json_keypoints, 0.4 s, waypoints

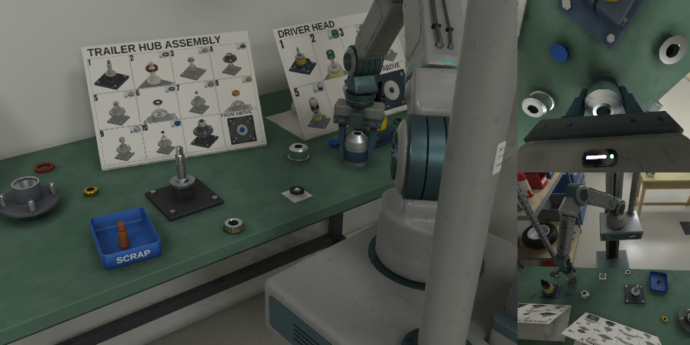R 513 -337 33, 1 1 -100, -83 -56 -1, 58. Camera -346 613 648, 70 -53 -47, -61 -79 -2
{"arm": {"points": [511.9, -337.6, 152.9, 545.2, -315.3, 33.3, 480.5, -358.6, 32.6]}}

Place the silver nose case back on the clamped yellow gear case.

{"arm": {"points": [512.1, -337.3, 160.6, 541.1, -317.9, 40.9, 485.0, -355.5, 40.3]}}
